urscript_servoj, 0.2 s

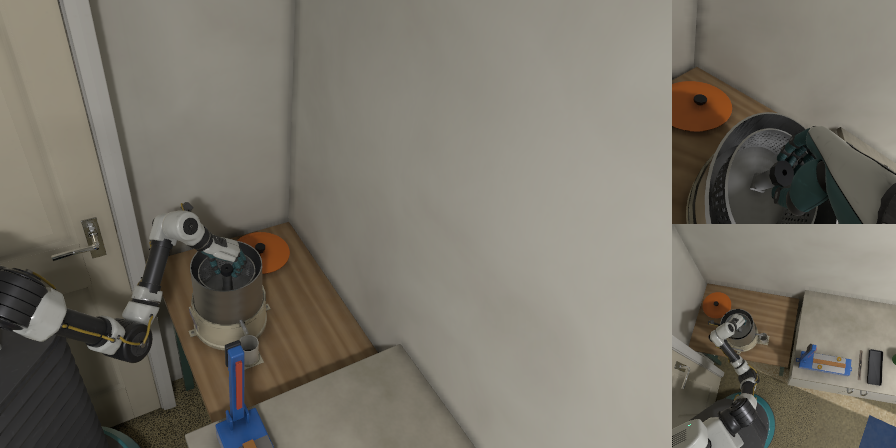R joints 24 17 104 -13 -104 47, 481 -400 235, 0 0 -100, 55 -84 0, 32, tips 11 22 124, 22 69 126, 4 71 125, -13 63 122, -28 65 109. Torso joints 397. Base. Camera -490 -912 1390, 73 16 -67, 28 -96 8
servoj([0.4103, 0.2977, 1.8157, -0.2345, -1.8120, 0.8251])
rq_move(169)
set_thumb([0.011, 0.022, 0.124])
set_index([0.022, 0.069, 0.126])
set_middle([0.004, 0.071, 0.125])
set_ring([-0.013, 0.063, 0.122])
set_little([-0.028, 0.065, 0.109])
set_torso([0.397])
set_base([0.000, 0.000, 0.0000])

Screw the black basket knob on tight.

servoj([0.4152, 0.2980, 1.8159, -0.2361, -1.8195, 0.8245])
rq_move(108)
set_thumb([0.014, 0.011, 0.124])
set_index([0.022, 0.081, 0.126])
set_middle([0.004, 0.082, 0.125])
set_ring([-0.013, 0.075, 0.122])
set_little([-0.028, 0.080, 0.109])
set_base([0.000, 0.000, -0.0004])
